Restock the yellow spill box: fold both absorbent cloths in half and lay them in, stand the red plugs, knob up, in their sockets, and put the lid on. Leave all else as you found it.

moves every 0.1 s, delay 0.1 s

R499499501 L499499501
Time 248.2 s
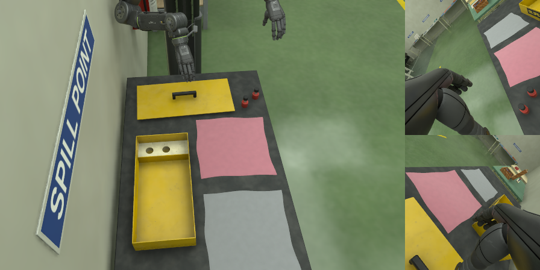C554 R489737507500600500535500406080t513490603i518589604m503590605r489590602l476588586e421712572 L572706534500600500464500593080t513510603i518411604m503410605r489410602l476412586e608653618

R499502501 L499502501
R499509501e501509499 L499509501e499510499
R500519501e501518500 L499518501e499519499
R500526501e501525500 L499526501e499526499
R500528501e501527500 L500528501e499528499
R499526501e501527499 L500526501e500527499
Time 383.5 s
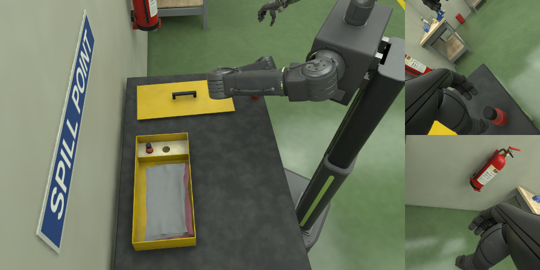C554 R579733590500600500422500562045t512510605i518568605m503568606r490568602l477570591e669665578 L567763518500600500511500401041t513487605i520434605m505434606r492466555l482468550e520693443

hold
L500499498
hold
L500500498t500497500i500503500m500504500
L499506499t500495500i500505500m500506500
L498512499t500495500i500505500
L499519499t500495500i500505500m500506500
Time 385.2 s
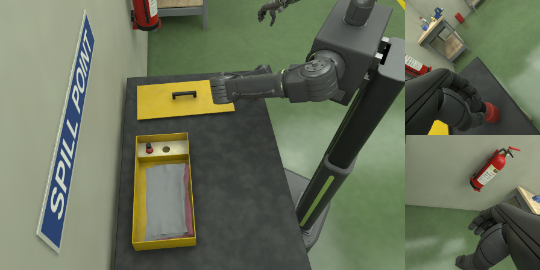C554 R579733590500600500422500562045t512510605i518568605m503568606r490568602l477570591e669665578 L566774518500600500512500401016t513477604i520448605m505449605r492466554l482467549e523699443

Lt500495499r500500498l500500498
Lr499500498
Lr499500498
hold
Li500503499r500499499l500499499
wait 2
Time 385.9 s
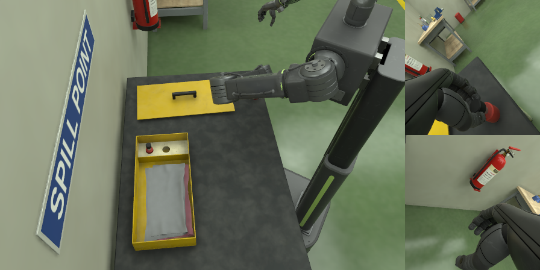C554 R579733590500600500422500562045t512510605i518568605m503568606r490568602l477570591e669665578 L566773518500600500512500401016t513477604i520447605m506449606r491465551l482466546e523699443

hold
hold
L500500498
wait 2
L500499498
L500495498
L500489498
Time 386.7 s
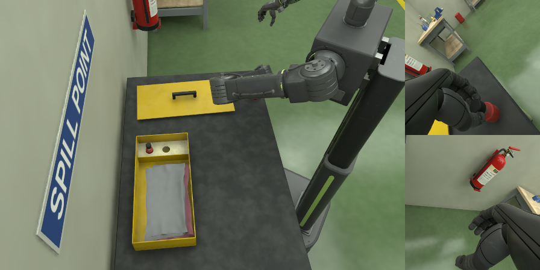C554 R579733590500600500422500562045t512510605i518568605m503568606r490568602l477570591e669665578 L566773518500600500511500401016t513477604i520447605m506449606r491465550l482466546e523699443

L498477497500499500500
L495465494500498500500
L487456489500495500500e483472489
L480452483500492500500e480469482
L470457475500488500500t501493498m500504498r500500499e480471472
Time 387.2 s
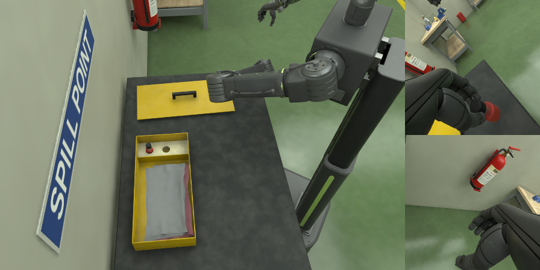C554 R579733590500600500422500562045t512510605i518568605m503568606r490568602l477570591e669665578 L564764517500600500514500401016t513477604i520448605m506449606r491465550l482466546e519693441

L462466468500484499500t501492498i499503499l501500499e482476462
L455477462500481500500r500500498e484481453
L450485458500480500500l500499499
L448490456499479500500r500499499
L446493456499478500500
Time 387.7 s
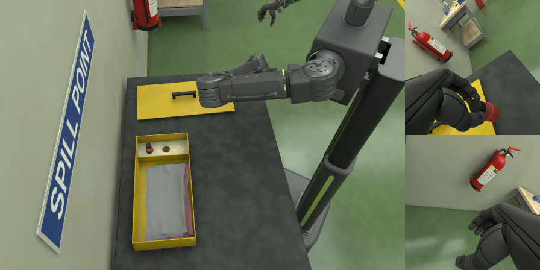C554 R579733590500600500422500562045t512510605i518568605m503568606r490568602l477570591e669665578 L549750504500600501535501406016t513477604i520447605m506449605r492465549l482466545e512684424

L446495455499478500500e499487446
L446497455500478500500e503488448
L446499455500478500500e505487450
L446500455500478500500e508489454
L446500455499478500500
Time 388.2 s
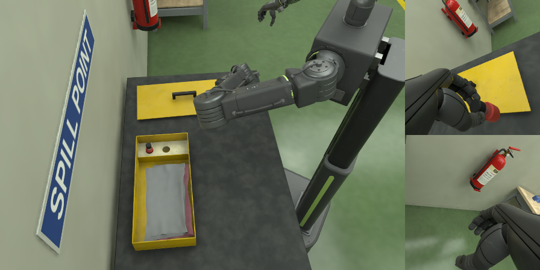C554 R579733590500600500422500562045t512510605i518568605m503568606r490568602l477570591e669665578 L526748486501600501562500422016t513477604i520447605m506449605r492464549l482465544e512679401

L446499456499478501500
L447499456500478501500
L447500456500478501500
L447500455500478500500e511491474
L446500455500478500500e510490477
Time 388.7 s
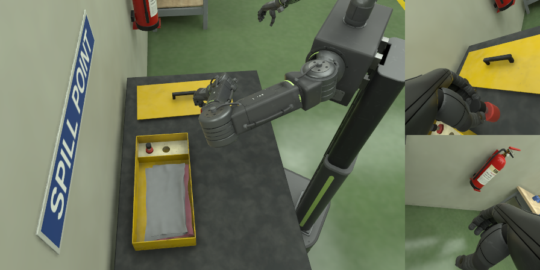C554 R579733590500600500422500562045t512510605i518568605m503568606r490568602l477570591e669665578 L503748468500600500584500446016t513477604i520447605m506449605r492464549l482465544e517675384

L446499456500478500500e508491483
L447500456499478501500
L448501457499478501500
L451503459499479501500
L458511465500482501500
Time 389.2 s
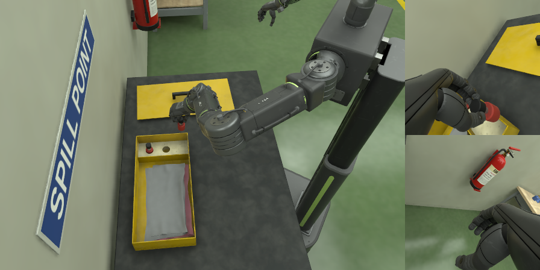C554 R579733590500600500422500562045t512510605i518568605m503568606r490568602l477570591e669665578 L481749449501600500597499475016t513477604i520447605m506449605r492464549l482465544e520672376

L467520472500486501500
L479528481500491501500
L489530490e494510513
L496526496500498500500e496509510
L499518499e496506509
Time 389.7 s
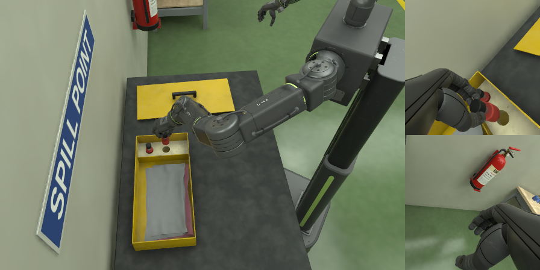C554 R579733590500600500422500562045t512510605i518568605m503568606r490568602l477570591e669665578 L467757438500600500600500494016t513477604i519447605m506449605r492464549l482465544e520675377

L501510499
hold
hold
hold
hold
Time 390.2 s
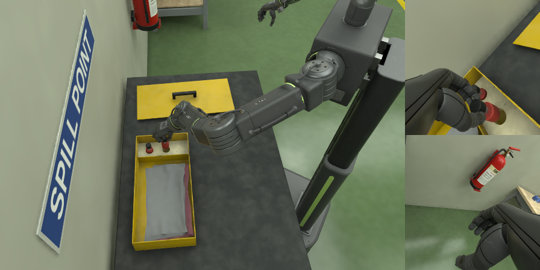C554 R579733590500600500422500562045t512510605i518568605m503568606r490568602l477570591e669665578 L467762438501600500600499494016t513477604i519447605m506449605r492464549l482465544e519677379

L501501500
L502504501
L502506501
L502506500
L502506500t499492498m499504498l500500499
L501506500
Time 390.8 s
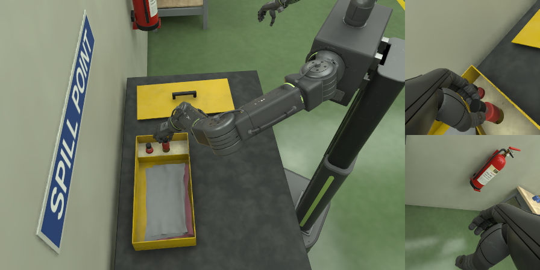C554 R579733590500600500422500562045t512510605i518568605m503568606r490568602l477570591e669665578 L467764438501600500600499494016t513477604i519447605m506449605r492464549l482465544e519678380

L501507500
L501507499
L501507499
L501506499
L501506499
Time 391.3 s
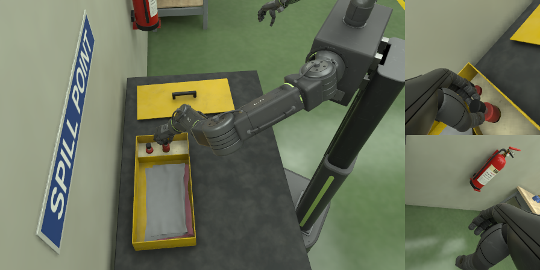C554 R579733590500600500422500562045t512510605i518568605m503568606r490568602l477570591e669665578 L467767439501600500600499494016t512477604i519447605m505449605r492464549l481465543e519679381

L501507499
L501507499
L501507500
L501506500
L501506500
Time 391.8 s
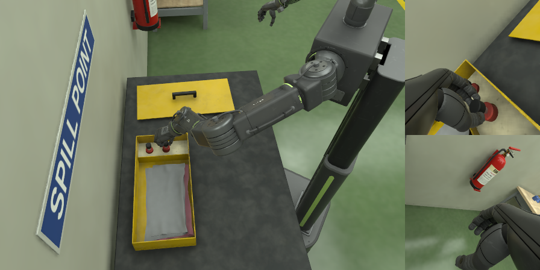C554 R579733590500600500422500562045t512510605i518568605m503568606r490568602l477570591e669665578 L467771439501600500600499494016t512477604i519447605m505449605r492464549l481465543e519681383

L501506499
L501506499
hold
hold
hold
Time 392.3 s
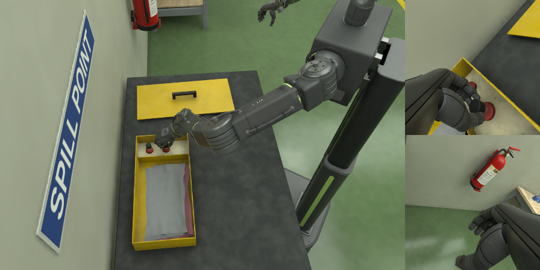C554 R579733590500600500422500562045t512510605i518568605m503568606r490568602l477570591e669665578 L467773439501600500600500494016t512477604i519447605m505449605r492464549l481465543e519682383

Lt501495499i500502499m500503499
Lt500499500i500501500m500501500
L500500499t500501500i500499500m500499500
Lt500502500i500499500m500498500
Lt500502500i500498500m500498500
Lt500503500i500497500m500497500
Lt500506500i500493500m500491500r500500501l500500501
Lt500508500i500490500m500489500l501502502
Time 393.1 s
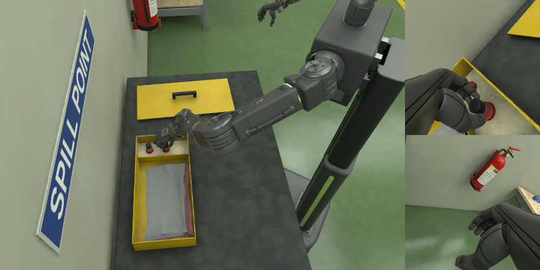C554 R579733590500600500422500562045t512510605i518568605m503568606r490568602l477570591e669665578 L467773438501600500600499494023t512480604i520444605m505445605r492464549l481465544e519683384

Lm500491500r500502503l500501502
Lr500502504l501501504
Lt501501500r500501502
Lr500500502l501501503
Lr500500502
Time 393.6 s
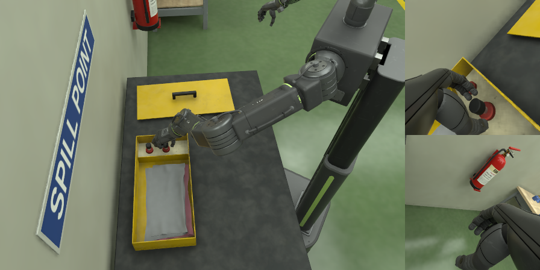C554 R579733590500600500422500562045t512510605i518568605m503568606r490568602l477570591e669665578 L467773438501600500600499494040t513487604i520435605m505434605r492466553l482467549e519683384

Ll500500502
Lr500500502
L501498499
L501496499
L501488499
L501478500
L501464502500501500500
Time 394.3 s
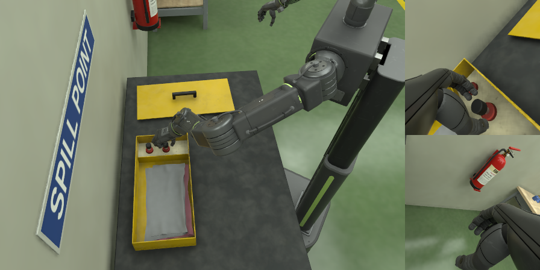C554 R579733590500600500422500562045t512510605i518568605m503568606r490568602l477570591e669665578 L467771438500600500600500494040t513487604i520435605m505434605r492466555l482467550e519682383

L502457506500503500500e501479489
L504461514500507501500e499480494
L507473524499513501500e496488503
L509488534499518500500e493496512
L510498541499522500500e491500518
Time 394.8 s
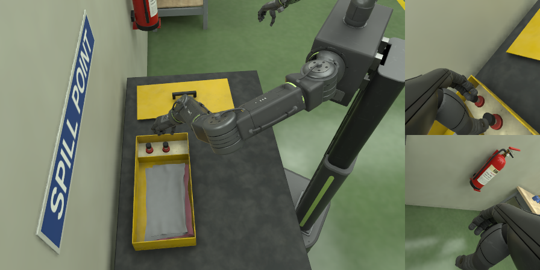C554 R579733590500600500422500562045t512510605i518568605m503568606r490568602l477570591e669665578 L468757444499600500599501485040t513487604i520435605m505434605r492466555l482467550e519675380

L510502545500524500500
L511502546500524500500
L511500546501524500500
L511499545501524500500
L511499545501525500500
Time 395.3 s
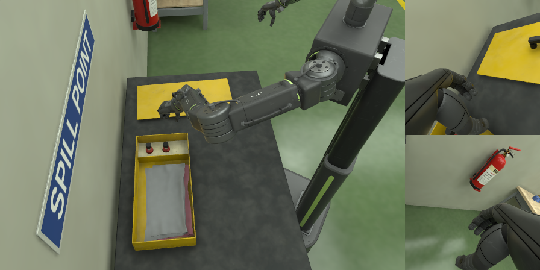C554 R579733590500600500422500562045t512510605i518568605m503568606r490568602l477570591e669665578 L472757463500600499588500452040t513487604i520435605m505434605r492466555l482467550e515676388

L511500545500525500500e490496532
L511500546500524500500e490494536
L511499546500524500500e491493538
L511499546501524500500e492492541
L511499545501525500500
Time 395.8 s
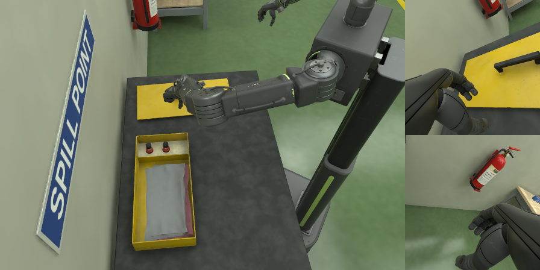C554 R579733590500600500422500562045t512510605i518568605m503568606r490568602l477570591e669665578 L477757482500600499566499425040t513487604i520435605m505434605r492466555l482467550e511674402

L511499545500524500500e496492545
L510499545500524500500e499498544
L510503545500524500500e503508541
L509508543501523500500
L509517539501521500500
